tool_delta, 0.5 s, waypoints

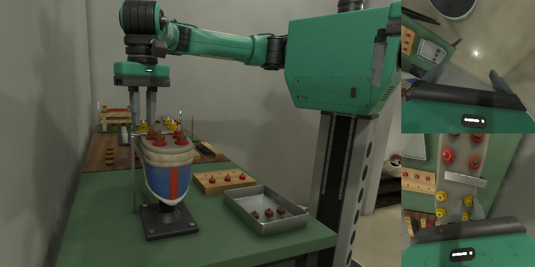R -124 92 548, 0 100 -1, -74 -1 -67, 25. L 347 -10 400, 1 100 0, 69 0 -72, 110. Camera 286, 1 21 98, 100 -4 0

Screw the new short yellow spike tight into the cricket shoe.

R500500500501500363500 L500500500
